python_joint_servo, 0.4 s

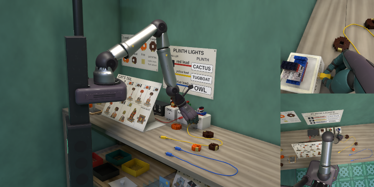R joints -11 61 -14 110 9 -21 88, 567 -23 49, 46 43 -78, 27 -90 -33, 0, tips 12 41 122, 15 62 126, 6 45 63, -10 43 56, -22 42 51. Torso joints 793. Base. Camera -212 -1426 602, 29 93 -24, 95 -30 0
arm.servo_j([-0.199, 1.066, -0.251, 1.914, 0.161, -0.372, 1.544])
arm.gripper.move(0.000)
arm.move_thumb(0.012, 0.041, 0.122)
arm.move_index(0.015, 0.062, 0.126)
arm.move_middle(0.006, 0.045, 0.063)
arm.move_ring(-0.010, 0.043, 0.056)
arm.move_little(-0.022, 0.042, 0.051)
torso.move(0.793)
base.move(0.000, 0.000, 0.000)

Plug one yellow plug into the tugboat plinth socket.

arm.servo_j([-0.191, 1.062, -0.240, 1.929, 0.149, -0.398, 1.544])
arm.gripper.move(0.002)
arm.move_thumb(0.012, 0.036, 0.122)
arm.move_index(0.015, 0.066, 0.126)
base.move(0.000, 0.000, 0.001)
